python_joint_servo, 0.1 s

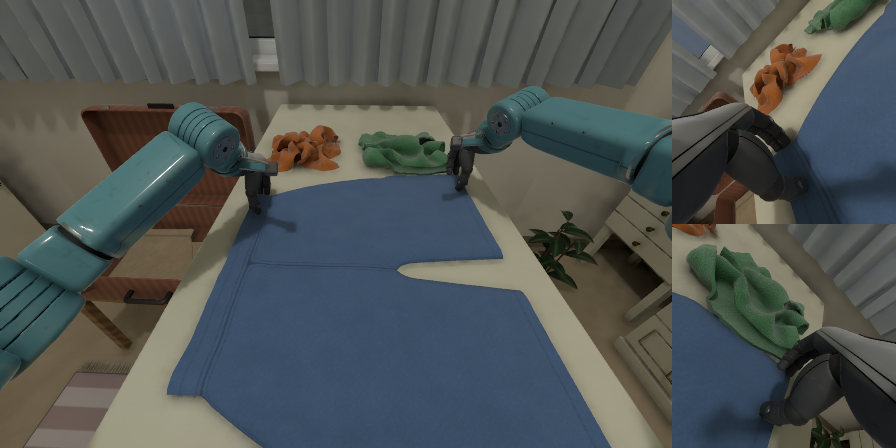R joints 116 34 -104 49 81 -48 31, 805 -340 798, 6 -1 -100, 99 -13 6, 48, tips 15 15 124, 21 78 126, 4 78 125. L joints 91 16 -53 70 37 -77 34, 756 110 799, 5 -1 -100, -99 12 -5, 48, tips 15 -16 124, 21 -78 125, 4 -79 125. Torso joints 93. Base. Head -5 41. Camera 258 -7 1149, 75 -7 -65, -9 -100 0
right.servo_j([2.028, 0.585, -1.812, 0.860, 1.418, -0.843, 0.533])
right.gripper.move(0.048)
right.move_thumb(0.015, 0.015, 0.124)
right.move_index(0.021, 0.078, 0.126)
right.move_middle(0.004, 0.078, 0.125)
left.servo_j([1.588, 0.273, -0.927, 1.224, 0.648, -1.347, 0.589])
left.gripper.move(0.048)
left.move_thumb(0.015, -0.016, 0.124)
left.move_index(0.021, -0.078, 0.125)
left.move_middle(0.004, -0.079, 0.125)
torso.move(0.093)
base.move(0.000, 0.000, 0.000)
head.move(-0.088, 0.714)

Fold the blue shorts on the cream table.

right.servo_j([2.021, 0.583, -1.813, 0.858, 1.416, -0.837, 0.535])
right.gripper.move(0.047)
right.move_thumb(0.015, 0.015, 0.125)
right.move_middle(0.003, 0.078, 0.125)
left.servo_j([1.584, 0.270, -0.929, 1.213, 0.645, -1.337, 0.587])
left.move_thumb(0.015, -0.016, 0.125)
